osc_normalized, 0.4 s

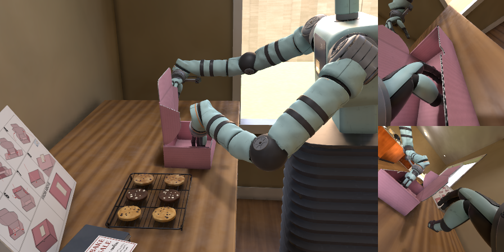R 598 -218 924, 7 58 -81, 11 81 58, 40, tips 13 13 105, 18 66 105, 3 66 106. L 472 30 815, 0 0 -100, -38 92 0, 40, tips 13 -13 104, 18 -65 105, 4 -66 105. Base. Camera 326 1194 1378, 14 -92 -37, -99 -14 -3

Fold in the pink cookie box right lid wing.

[-0.038, 0.144, -0.035, 0.040, 0.000, 0.035, 0.01, 0.000, 0.000, 0.000, 0.000, 0.000, 0.000, 0.000, 0.000, 0.000, -0.002, -0.003, 0.002, 0.000, 0.000, 0.000, -0.02, 0.001, 0.005, 0.006, 0.000, -0.005, 0.006, -0.007, -0.002, 0.003, 0.000, 0.000, 0.000]
